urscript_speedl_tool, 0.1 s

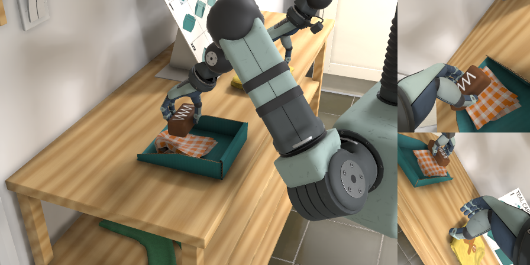R 186 555 1216, 0 100 -1, -99 0 16, 46, tips 13 10 105, 18 69 105, 3 69 105, -10 69 102. L -45 617 1045, 0 100 0, 93 0 -37, 42, tips 13 -12 104, 18 -67 105, 4 -66 105, -10 -66 102. Base. Camera 1502, -1 53 85, 100 2 0

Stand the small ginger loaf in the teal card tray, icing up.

speedl(in_tool([0.000, 0.000, 0.000, 0.00, 0.00, 0.00]), a=5) # right
rq_move(110) # right
set_thumb([0.000, 0.000, 0.000]) # right
set_index([0.000, 0.000, 0.000]) # right
set_middle([0.000, 0.000, 0.000]) # right
set_ring([0.000, 0.000, 0.000]) # right
speedl(in_tool([0.000, -0.008, 0.120, 0.00, 0.00, 0.00]), a=5) # left
rq_move(168) # left
set_thumb([0.000, 0.000, 0.000]) # left
set_index([0.000, 0.000, 0.000]) # left
set_middle([0.000, 0.000, 0.000]) # left
set_ring([0.000, 0.000, 0.000]) # left
set_base([0.000, 0.000, 0.00])
